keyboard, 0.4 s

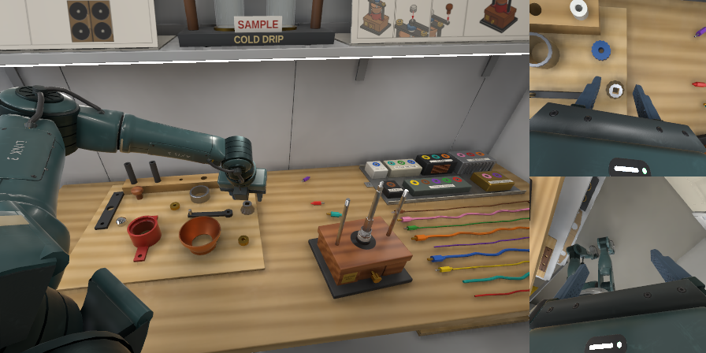R 394 178 -43, 0 100 0, 82 0 -57, 110. L -48 442 531, 4 89 46, 100 1 -10, 58. Base. Head 35 35. Camera 1259, 0 58 82, 100 0 0

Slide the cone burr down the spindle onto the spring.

L> d1 f31 s1 q1
